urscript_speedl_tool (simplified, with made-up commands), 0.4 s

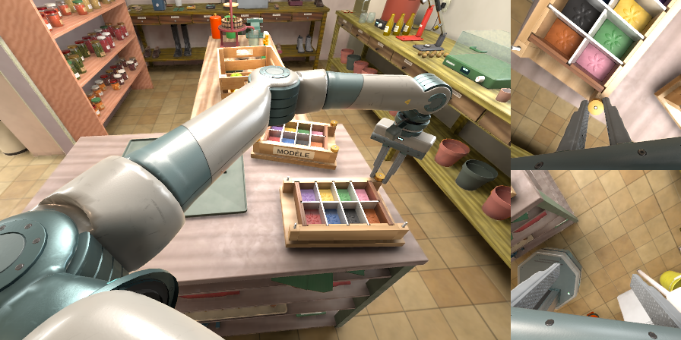R 524 390 16, 0 100 0, 83 0 -56, 128. L 372 489 466, 0 100 0, -72 0 69, 26. Base. Head 34 45. Camera 1420, 0 71 71, 100 0 0

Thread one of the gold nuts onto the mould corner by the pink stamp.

right: speedl(in_tool([0.000, 0.000, 0.000, 0.00, 0.00, 0.00]), a=5)
right: rq_move(0)
left: speedl(in_tool([0.000, 0.000, 0.000, 0.00, 0.00, 1.01]), a=5)
left: rq_move(211)
set_base([0.000, 0.000, 0.000])
set_head([0.00, 0.00])
